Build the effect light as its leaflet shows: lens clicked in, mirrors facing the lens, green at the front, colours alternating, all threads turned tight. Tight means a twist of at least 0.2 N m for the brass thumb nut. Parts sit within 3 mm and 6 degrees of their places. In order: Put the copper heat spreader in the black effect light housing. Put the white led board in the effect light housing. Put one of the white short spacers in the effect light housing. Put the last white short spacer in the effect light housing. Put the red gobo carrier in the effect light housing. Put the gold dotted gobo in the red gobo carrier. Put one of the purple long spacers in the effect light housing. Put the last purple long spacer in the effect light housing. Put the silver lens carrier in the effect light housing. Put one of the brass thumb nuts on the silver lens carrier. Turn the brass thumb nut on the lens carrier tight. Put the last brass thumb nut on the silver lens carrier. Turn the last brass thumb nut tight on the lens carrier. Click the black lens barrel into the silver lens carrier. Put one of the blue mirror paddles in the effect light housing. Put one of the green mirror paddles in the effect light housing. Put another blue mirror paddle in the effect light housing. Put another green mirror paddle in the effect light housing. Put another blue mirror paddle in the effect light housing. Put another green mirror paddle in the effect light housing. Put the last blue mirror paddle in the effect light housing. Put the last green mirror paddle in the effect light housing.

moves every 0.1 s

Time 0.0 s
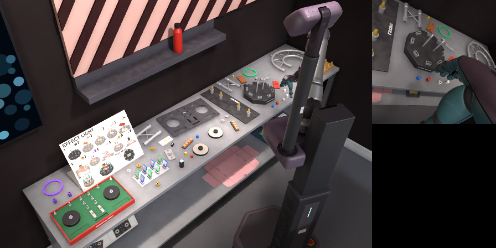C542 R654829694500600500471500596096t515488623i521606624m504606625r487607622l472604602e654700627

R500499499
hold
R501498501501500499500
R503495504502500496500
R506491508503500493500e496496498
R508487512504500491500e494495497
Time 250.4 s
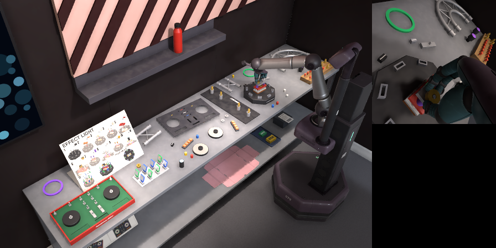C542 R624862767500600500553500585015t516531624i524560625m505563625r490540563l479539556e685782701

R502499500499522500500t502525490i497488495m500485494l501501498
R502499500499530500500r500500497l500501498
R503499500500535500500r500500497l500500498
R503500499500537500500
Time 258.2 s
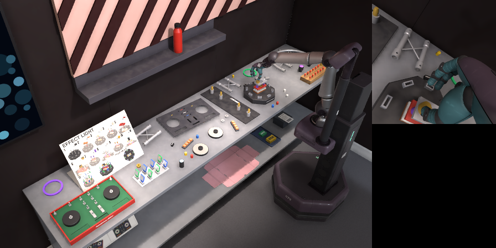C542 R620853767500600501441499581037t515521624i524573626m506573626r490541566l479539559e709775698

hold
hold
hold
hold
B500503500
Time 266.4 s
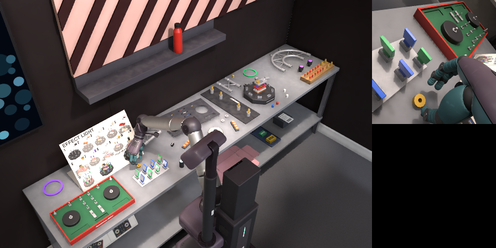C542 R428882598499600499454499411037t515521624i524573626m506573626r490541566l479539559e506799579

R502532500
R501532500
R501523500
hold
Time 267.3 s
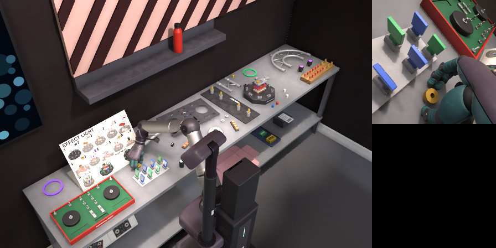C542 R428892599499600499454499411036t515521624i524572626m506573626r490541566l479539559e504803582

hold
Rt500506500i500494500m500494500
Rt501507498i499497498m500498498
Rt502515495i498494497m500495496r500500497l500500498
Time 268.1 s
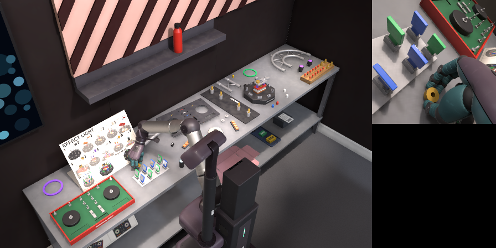C542 R428892599500600499453499412017t515532624i524564626m505563624r490540562l480539556e505803582

R502473500i498488496r500500497l500500498
R510457502500501500500
R522445505500503500500t501518494r500500497l500500498
R539440508500506500500
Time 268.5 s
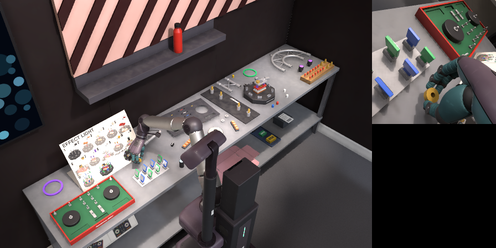C542 R432879600500600499451499413017t515531624i524563625m506563625r491540559l479539554e508798579

R555442511500509500500r500501498l500501498
R567448514500511500500
R574455515500513500500
R578461516500513499500r499501499l500501499
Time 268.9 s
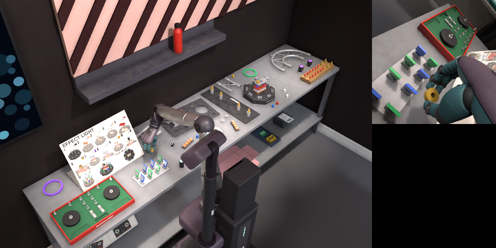C542 R452863604499600500441499419017t514531624i524563625m506563625r491541557l479540552e521788569

R581467516500514499500
R580473517500513499500
R577479516499513500500r500501499l500501499
R564487513499511500500
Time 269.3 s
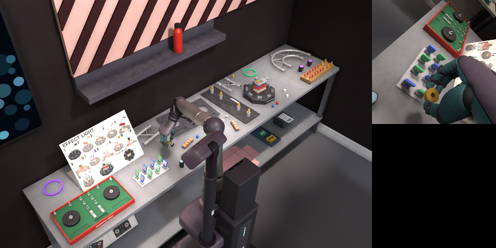C542 R476855610499600500430499428017t514531624i524563625m506563625r490542556l478542551e532781558

R549495510499508500500
R530499505500505499500
hold
R507500500
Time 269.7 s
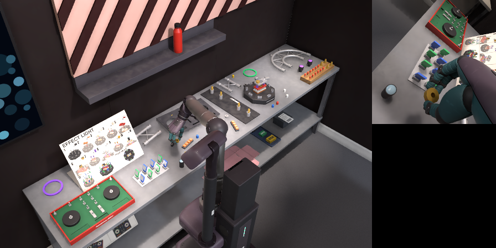C542 R486854612499600499426499433017t514531624i524563625m506563625r490542556l478542551e535780555

hold
hold
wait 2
B500497500
B500490500
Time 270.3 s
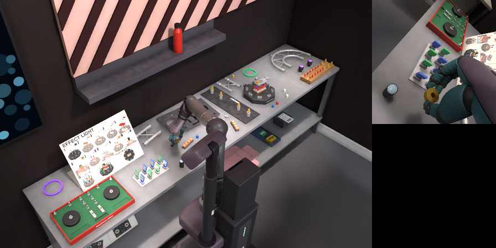C542 R486854612500600500426500433017t514531624i524563625m506563625r490542556l478542551e536780555

R501499500 B500483500
B501476500
B501469500
B501463500
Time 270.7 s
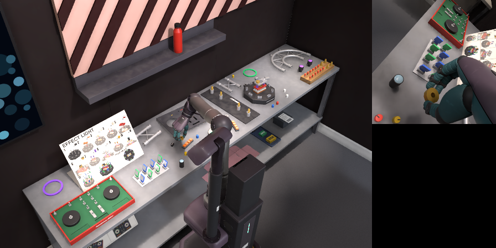C542 R493854618500600500426500433017t514531624i524563625m506563625r490542556l478542551e543780561

B501457500
B501451500
Rt500519494m500492497r500501500 B501446500
B501442500
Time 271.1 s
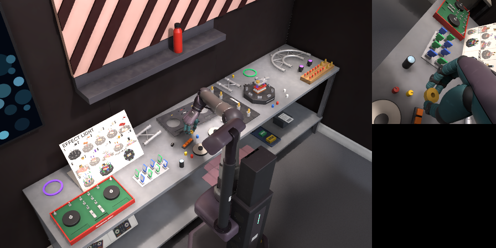C542 R509854632500600500426500433017t514531624i524563625m506563625r490543556l478542551e558780575

B501438500
B501434500
B502431500
Rt504519494 B502428500
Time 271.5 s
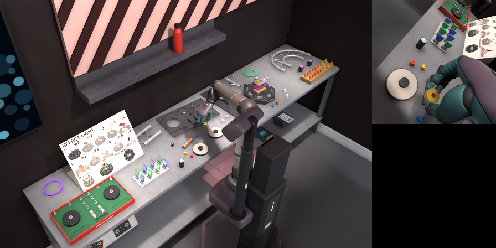C542 R529854650500600500426500433017t512531624i523563625m506563625r490543556l478542551e579780593

B502427500
B501426500
B501426500
B502427500
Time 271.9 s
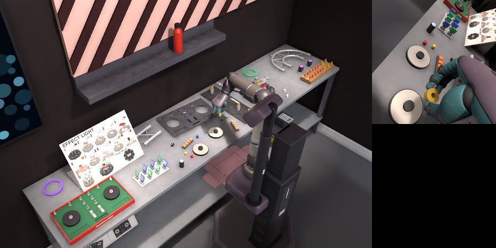C542 R553854671500600500426500433017t513531624i524563625m506563625r490543556l478542551e602780614

B502428499
B502430499
B501432500
B501435500
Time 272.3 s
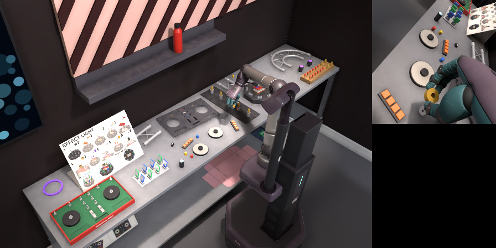C542 R576854692500600499426499433017t513531624i523563625m506563625r490543556l478542551e625780635

B501439500
B501443500
B501448500
B501454500
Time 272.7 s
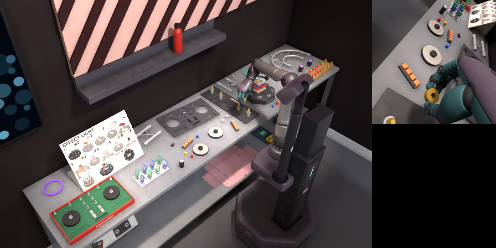C542 R594854708500600499426499433017t513531624i524563625m506563625r490543556l478542551e643780651

B501460500
B501465500
B501471500
Rt504520493 B501479500
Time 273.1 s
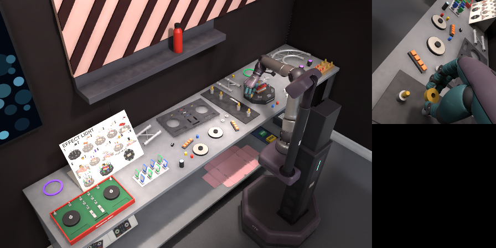C542 R606854718500600499426499433017t513531624i524563625m506563625r490543556l478542551e655780661

B500486500
B500493500
hold
hold
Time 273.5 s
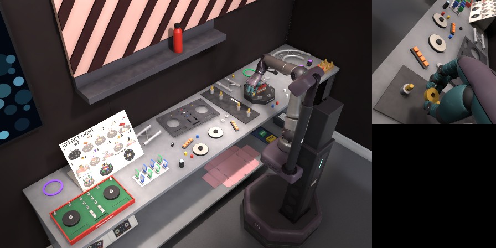C542 R609854721500600499426499433017t514531624i524563625m506563625r490543556l478542551e658780664

hold
hold
R502498501
R505490508500501500500
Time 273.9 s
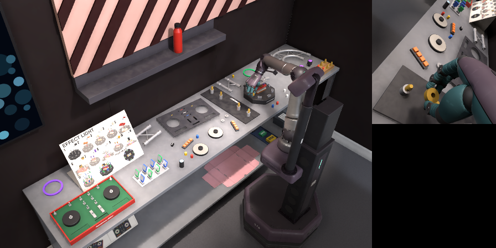C542 R608854721500600499426500433017t514531624i524563625m506563625r490543556l478542551e657780664

R511482519500503500500
R521478538500507500500
R531479555500510500500
R538484569500512500500
